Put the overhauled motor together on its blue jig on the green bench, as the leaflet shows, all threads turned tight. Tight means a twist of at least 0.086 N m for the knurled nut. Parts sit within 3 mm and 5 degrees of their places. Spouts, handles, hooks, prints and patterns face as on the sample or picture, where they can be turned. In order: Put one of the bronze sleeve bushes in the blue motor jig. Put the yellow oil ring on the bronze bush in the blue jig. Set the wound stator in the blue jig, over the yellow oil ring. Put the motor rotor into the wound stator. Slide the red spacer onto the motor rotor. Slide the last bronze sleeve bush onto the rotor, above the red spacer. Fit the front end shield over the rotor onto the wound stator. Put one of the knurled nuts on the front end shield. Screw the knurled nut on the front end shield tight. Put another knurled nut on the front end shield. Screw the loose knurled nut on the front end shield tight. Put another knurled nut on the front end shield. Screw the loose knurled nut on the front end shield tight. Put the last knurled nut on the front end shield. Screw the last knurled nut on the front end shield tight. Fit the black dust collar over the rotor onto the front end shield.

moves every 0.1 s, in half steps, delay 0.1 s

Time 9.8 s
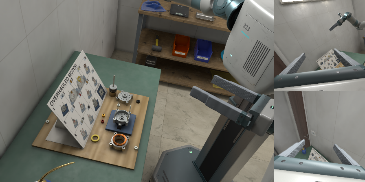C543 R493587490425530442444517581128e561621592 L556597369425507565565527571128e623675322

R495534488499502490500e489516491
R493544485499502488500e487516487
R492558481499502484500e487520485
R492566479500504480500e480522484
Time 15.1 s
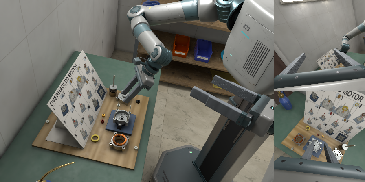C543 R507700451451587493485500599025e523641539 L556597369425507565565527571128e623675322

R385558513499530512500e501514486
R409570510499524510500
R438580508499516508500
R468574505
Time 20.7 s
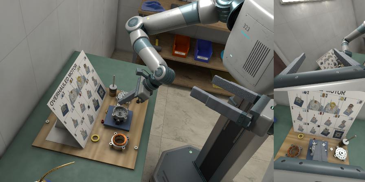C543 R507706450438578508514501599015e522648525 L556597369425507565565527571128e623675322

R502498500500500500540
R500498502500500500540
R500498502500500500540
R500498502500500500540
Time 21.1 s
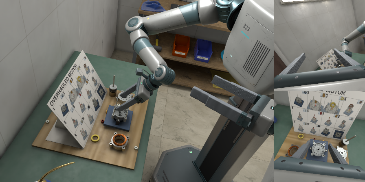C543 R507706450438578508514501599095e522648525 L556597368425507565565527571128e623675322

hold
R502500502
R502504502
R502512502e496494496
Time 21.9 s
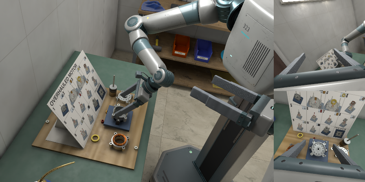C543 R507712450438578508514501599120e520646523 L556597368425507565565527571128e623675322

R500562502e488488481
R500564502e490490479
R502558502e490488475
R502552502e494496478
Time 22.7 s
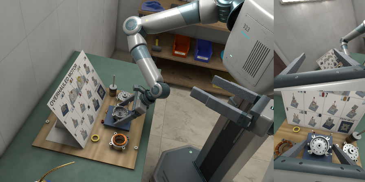C543 R507729450438578508514501599120e519646518 L556597368425507565565527571128e622675322

hold
hold
R500498500500500500460
R500498500500500500460
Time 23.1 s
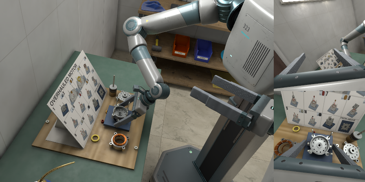C543 R507729450438578508514501599102e519646518 L556597368425507565565527571128e623675322

R500498500500500500460
R500498500500500500490
R500498500500500500490
R500498500500500500490
hold
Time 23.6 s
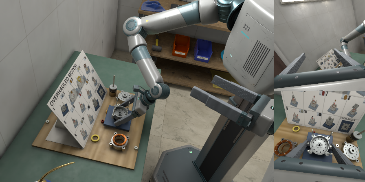C543 R507729450438578508514501599102e519646518 L556597369425507565565527571128e622675322

R502490500
R502480500500500498500
R507480491499502494500
R512482481497506488500
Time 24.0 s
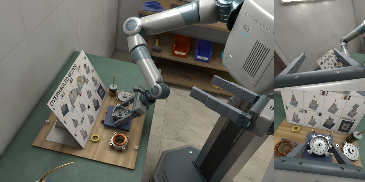C543 R507729450440579509514500599103e519645518 L556597368425507565565527572128e622675322

R520486472497508486500
R522490472497506486500
R518492478497504490500
R513494489
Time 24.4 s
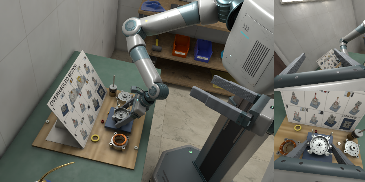C543 R509728446446583511518499598103e518646514 L556597369425507565565527571128e623675322

hold
hold
hold
hold
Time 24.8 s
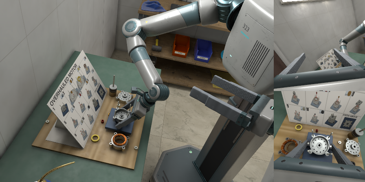C543 R510728445446583511519499598103e519646513 L556597369425507565565527571128e623675322

R504484500
R506474499e491480507
R508466499
R512462499
R520466498e491484485
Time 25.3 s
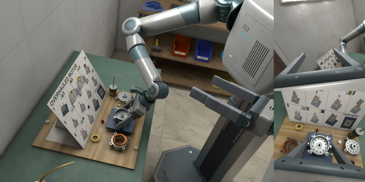C543 R510726445448585510519500598103e518644515 L556597368425507565565527571128e623675322

R532464495e492488479
R528472495e492490481
Re497494486
hold
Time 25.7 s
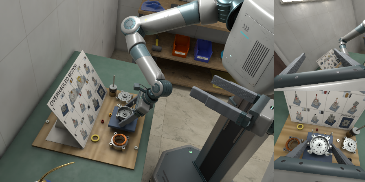C543 R514723444448585510518500598103e517643512 L556597369425507565565527571128e622675322

hold
hold
hold
R504496502
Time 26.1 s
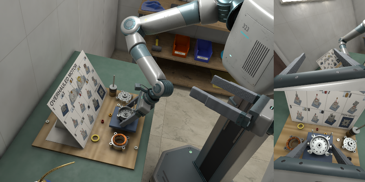C543 R514723444448585510519500598103e517643512 L556597369425507565565527571128e623675322

R504506502
R504516502
R506518501
R506514499
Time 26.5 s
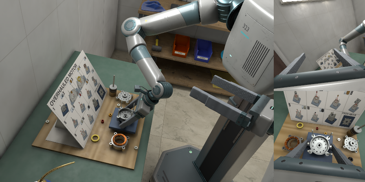C543 R514727445448585510519500598103e518645512 L556597369425507565565527571128e623675322

R504510500500500504500e501506492 L504498502
R506504499e501504492
R506500501e499502494
R506494499e500500496
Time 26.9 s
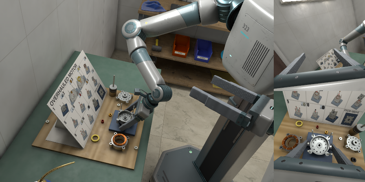C543 R514731444447584510519500598103e519647511 L556597368425507565565527571128e623675322

R504490500e498498496
Re498498496
hold
R504488500502500502500
hold
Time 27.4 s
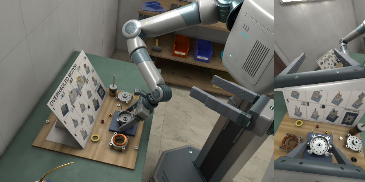C543 R514731444447585509518501598103e519647512 L556597369425507565565527571128e623675322

hold
hold
R500500502500500502512
hold
hold
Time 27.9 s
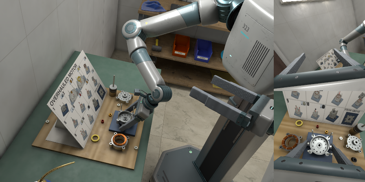C543 R514730444447584509518501598115e518646512 L556597369425507565565527571128e623675322

R504504504502500500500
R502494504
R502476502
R502446502e486472501
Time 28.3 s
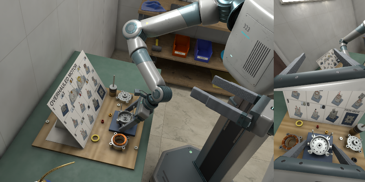C543 R514730444447584510518500598115e518646512 L556597368425507565565527572128e623675322

R502418502e471442495
R493406509500500498500e464418501
R474414518499502492500e466410523
R449436535499504486500e477418556
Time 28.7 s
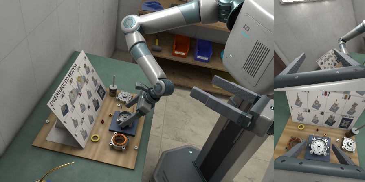C543 R513718445447584509518500598115e513635512 L556597368425507565565527571128e623675322

R424460549496504480500e490426585
R417486556496504478500
R422508551494504480500
R445536537497502484500
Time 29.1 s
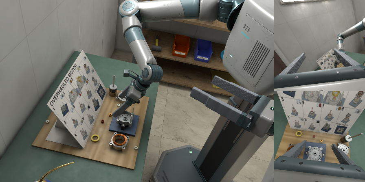C543 R501712452457590509521500598115e512625526 L556597369425507565565527571128e622675322

R470564521
R489576507
R498568502e507532489
R500544502e505522489
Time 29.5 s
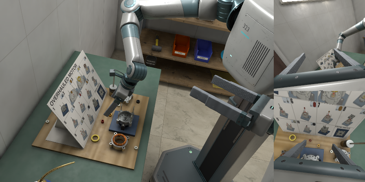C543 R495722456462592509521499598115e514629528 L556597369425507565565527571128e622675322

R502522502
hold
hold
hold
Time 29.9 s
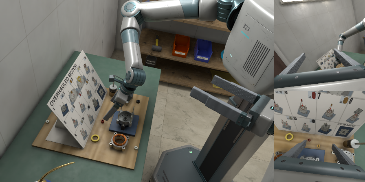C543 R495727456462592509521500598115e515631528 L556597369425507565565527571128e623675322

hold
R502504500500500500460
R502514500500502500460
R502526502498502500460
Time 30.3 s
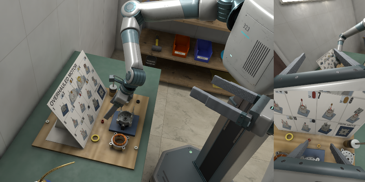C543 R495727456462592509521500598075e515631527 L556597369425507565565527571128e623675322

R502534502498500500460
R502534502500500500469
R502528502
hold
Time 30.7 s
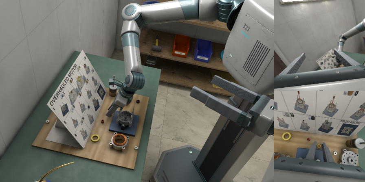C543 R496733456462592509522500598026e516635527 L556597369425507565565527571128e623675322

R502506502
hold
hold
R502498500500500500474
hold
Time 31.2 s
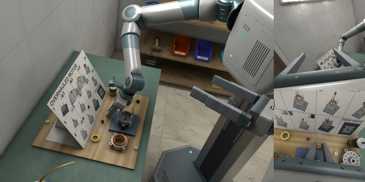C543 R496734456462592509522500598023e516635526 L556597369425507565565527571128e623675322

hold
hold
R502490502
R502472502e492480503
R504442500498498500500
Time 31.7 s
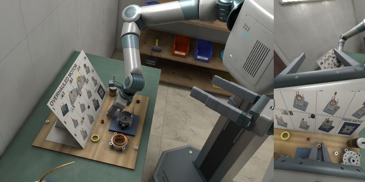C543 R496734456462592509522500598014e516635527 L556597369425507565565527571128e623675322

R508412497500494500500
R515392491500484500500
R527386483500472500500e485434515
R536398479500464500500e487438513
